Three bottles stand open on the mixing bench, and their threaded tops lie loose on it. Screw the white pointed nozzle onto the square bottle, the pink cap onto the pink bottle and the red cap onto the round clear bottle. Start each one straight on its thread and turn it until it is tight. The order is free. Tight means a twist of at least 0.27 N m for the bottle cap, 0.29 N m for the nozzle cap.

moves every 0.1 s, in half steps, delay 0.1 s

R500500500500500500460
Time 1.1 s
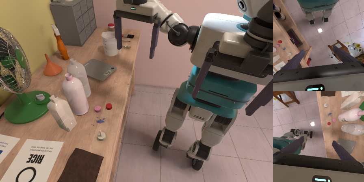C544 R505571377500600500409500542128e501526449 L564572315500600500591500458128e637517302

R496508499500506500460
R488522497500514500460
R477544493500530500500
R466568488500546500460
R454588485500560500460e494508501
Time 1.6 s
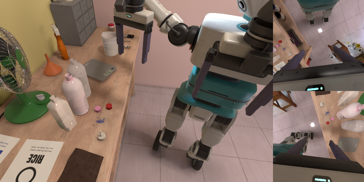C544 R500581376500600500421500561086e499529449 L564572315500600500591500458128e637517302

R446602484500570500464e495502495
R446604484500572502500e491502488
R448602484500570502500e484504480
R446602484500570502500e478506472
R444606483500574502500e471512467
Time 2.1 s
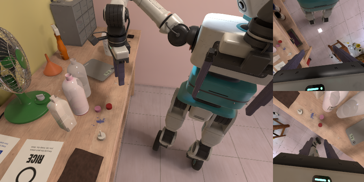C544 R487607372501600501470499595050e496529446 L564572315500600500591500458128e637517302

R446604484498572502500e469520466
R450594484498564502500
R462572487500550502500
R476546490500534502500
R485524494498518502500
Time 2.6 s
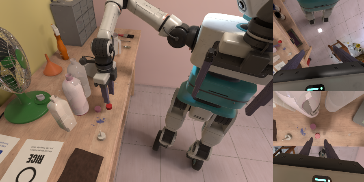C544 R475631368501600501527499596050e488536437 L564572315500600500591500458128e637517302

hold
hold
hold
R500502498
R500512498
R500524498
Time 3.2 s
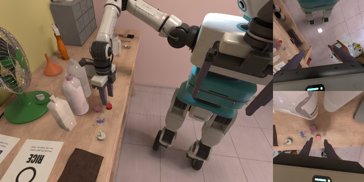C544 R473633367500600500531500595050e487538436 L564572315500600500591500458128e637517302

R500538498
R500548500
R500544500
R500532500
R500520500
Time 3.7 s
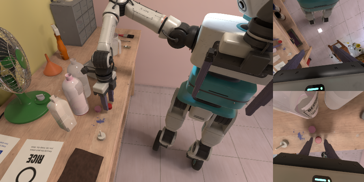C544 R473643367500600500531500595050e484544435 L564572315500600500591500458128e637517302

R500512498
R500506500
hold
hold
R500500500500500500474
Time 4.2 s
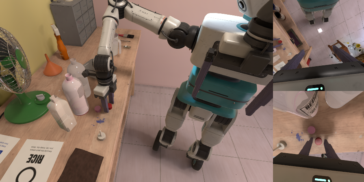C544 R474646367500600500531500595050e483546434 L564572315500600500591500458128e637517302

hold
hold
hold
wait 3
R500500498500500500492
hold
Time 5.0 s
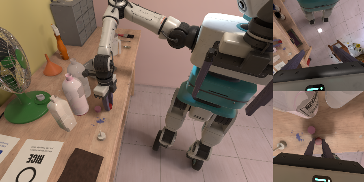C544 R474646367500600500531500595030e483547434 L564572315500600500591500458128e637517302

R500500500
hold
hold
Le507480516
Le511460533
Le511456542
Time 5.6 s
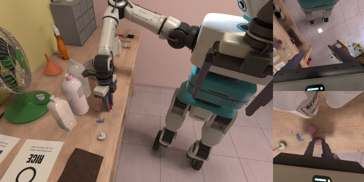C544 R474646367500600500531500595030e483546434 L564572315500600500591500458128e638515304

Le508458545
Le506460546
Le501464548
R500496500 L499502504502496500477e497476538
R500482500500496500500 L493510511507488497500e489496514
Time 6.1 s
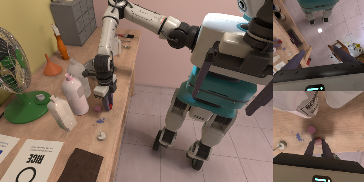C544 R474646367500600500531500595030e483547434 L564572315500600500591500458128e639504316

R500460500500492500500 L488522524512478494500
R500434502502488500500 L478538542522460493500
R493414505502484500500 L468550560532446493500
R482400508500480500500 L459558571538436496500
R467396517500480498500 L454562576541430501500e493522476
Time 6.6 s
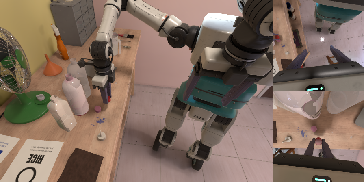C544 R472630368499600500521500598030e487538436 L558581326502598521600500493105e633507316

R451400528500478498500 L450562577543428508500e510516474
R439406533500478500500 L448560574542428514500
R435414534502480500500 L447558568537430519500
R433418534502480500500 L445554559534434522500
R432420536502478500500 L441552552531436528500
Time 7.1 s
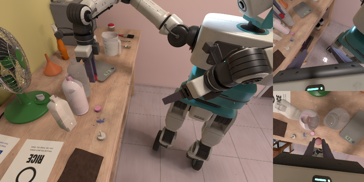C544 R455601376501600499499501600030e493532442 L542600348463580547579499562105e635513307

R427424539502478502500 L437548543526434531500
R423436542502480502500e495488478 L432544529521436532500
R421452541502482500500e492490472 L430540517518442531500e448556484
R428472535502486500500 L437534506512450527500e443564487
R444488528502490502500 L452524501505462522500e448558494
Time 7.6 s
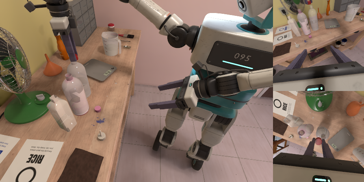C544 R437585386501600500482500598030e491530437 L526611355425558530537499593105e628522304

R467496519 L472512504503478515500
R484498509 L487504503500490508500
L496500499499496504500
L498500500
hold
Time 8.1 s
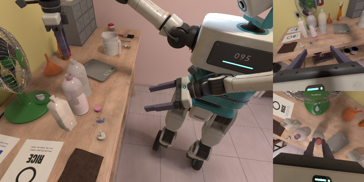C544 R430584389500600500479500598030e489530434 L520613355415550519522500598105e619531303

hold
R504504501
R510508502500502500500
R516512504500504500500
R518514504
R514514501498502498500
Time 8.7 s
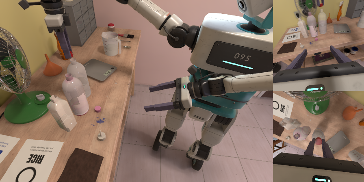C544 R433586390499600500480500598030e490531438 L520613355415550519522500598105e619531303

R508512500
R502512500
R500512500
R500514500
R500516500
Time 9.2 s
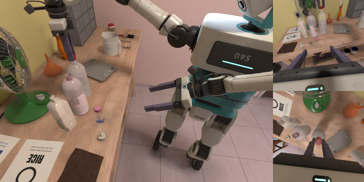C544 R434590390501600500481500598030e490533439 L520613355415550519522500598105e619531303

R500514500
R500510500
hold
hold
hold
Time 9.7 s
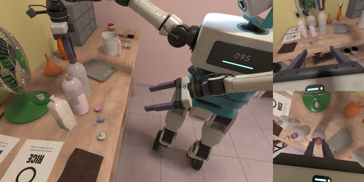C544 R434592390500600500481500598030e490534440 L520613355415550519522500598105e619531303

R500508500500530500500
R500512500500562500500
R500514500500586500500
R500514500500602500500
R500514500500612498500
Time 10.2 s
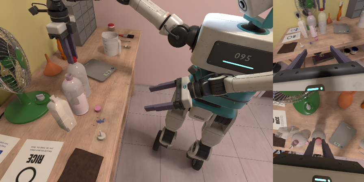C544 R434592390499600500531501595030e491531439 L520613355415550519522500598105e619531303

R500514500500614498500
R500514500500614498500
R500514500500612500500e511472486
R500514500500612500500e512470482
R500514500500614498500e510472482
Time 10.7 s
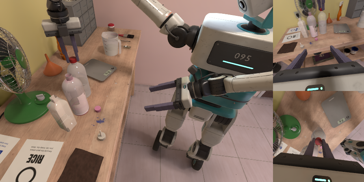C544 R434592390499600500598501519030e494523435 L520613355415550519522500598105e619531303

R500514500500614498500e511474480
R500514500500614498500
R500514500500614498500
R500514500500614500500
R500514500500614500500
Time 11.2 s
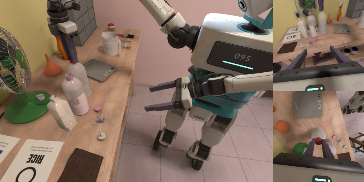C544 R434593390500600500571500430030e497518430 L520613355415550519522500598105e619531303

R500514500500614498500
R500514500500614498500e504486481
R500514500500612500500e501496496
R500514500500612500500e497504503
R500514500500614498500e498504500
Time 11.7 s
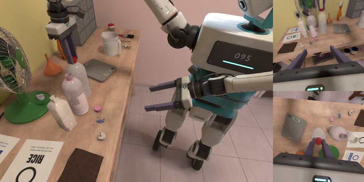C544 R434593390499600500472500404030e499512425 L520613355415550519522500598105e619531303

R500514500498614500500e500500498
R500514500500614500500e500500500
R500510500500614498500e497504503
R500506500498610500500e496504507
R500504500500594500500e502498500
